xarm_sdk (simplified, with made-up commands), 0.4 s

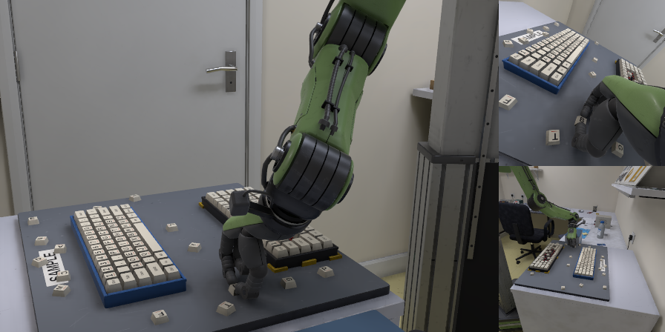R 283 -473 12, 4 -14 -99, -89 -45 2, 4, tips 18 32 107, 19 58 109, 7 43 74, -10 41 65. Base. Camera 915 -433 364, -96 -4 -28, -4 100 1
arm.set_servo_cartesian([283.2, -473.4, 12.1, 178.7, -8.1, -63.2])
arm.set_gripper_position(35)
arm.move_thumb(17.5, 31.8, 107.0)
arm.move_index(18.5, 58.3, 109.1)
arm.move_middle(6.7, 43.1, 73.7)
arm.move_ring(-9.7, 40.6, 65.5)
base.move(0.0, 0.0, 0.0)

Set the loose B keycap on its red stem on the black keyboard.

arm.set_servo_cartesian([283.3, -473.7, 11.2, 178.6, -8.2, -63.1])
arm.set_gripper_position(27)
arm.move_thumb(17.4, 31.6, 105.4)
arm.move_index(18.2, 56.7, 107.4)
arm.move_middle(6.7, 43.1, 71.7)
arm.move_ring(-9.7, 40.6, 64.0)
